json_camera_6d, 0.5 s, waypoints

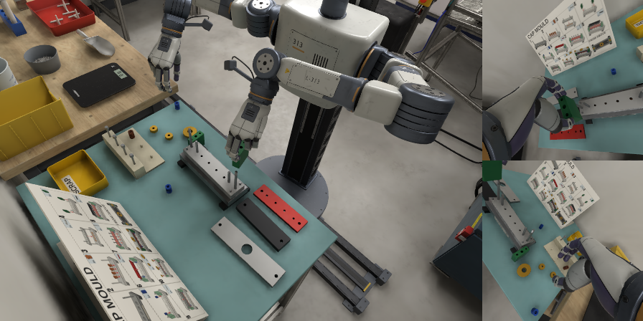R -214 -240 987, -5 61 79, -38 72 -58, 40, tips 15 19 124, 24 74 126, 6 75 125, -10 40 66, -21 39 59. L -1 -36 839, -4 61 79, 49 -68 55, 51, tips 15 -13 124, 24 -79 125, 6 -79 125, -10 -42 56, -22 -42 51. Base. Camera 1709, 5 -61 -79
{"right": {"position": [-0.214, -0.240, 0.987], "rotation": [0.922, 0.332, -0.197, -0.383, 0.719, -0.581], "gripper": 0.040, "thumb": [0.015, 0.019, 0.124], "index": [0.024, 0.074, 0.126], "middle": [0.006, 0.075, 0.125], "ring": [-0.010, 0.040, 0.066], "little": [-0.021, 0.039, 0.059]}, "left": {"position": [-0.001, -0.036, 0.839], "rotation": [-0.872, -0.409, 0.267, 0.487, -0.681, 0.547], "gripper": 0.051, "thumb": [0.015, -0.013, 0.124], "index": [0.024, -0.079, 0.125], "middle": [0.006, -0.079, 0.125], "ring": [-0.010, -0.042, 0.056], "little": [-0.022, -0.042, 0.051]}, "base": [0.000, 0.000, 0.000]}

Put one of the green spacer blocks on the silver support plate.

{"right": {"position": [-0.214, -0.240, 0.987], "rotation": [0.922, 0.333, -0.196, -0.383, 0.719, -0.580], "gripper": 0.040, "thumb": [0.015, 0.019, 0.124], "index": [0.024, 0.074, 0.126], "middle": [0.006, 0.075, 0.125], "ring": [-0.010, 0.040, 0.066], "little": [-0.021, 0.039, 0.059]}, "left": {"position": [-0.011, -0.012, 0.825], "rotation": [-0.686, -0.596, 0.417, 0.726, -0.526, 0.443], "gripper": 0.036, "thumb": [0.016, -0.031, 0.122], "index": [0.023, -0.071, 0.124], "middle": [0.006, -0.070, 0.123], "ring": [-0.011, -0.042, 0.056], "little": [-0.021, -0.042, 0.051]}, "base": [0.000, 0.000, 0.000]}
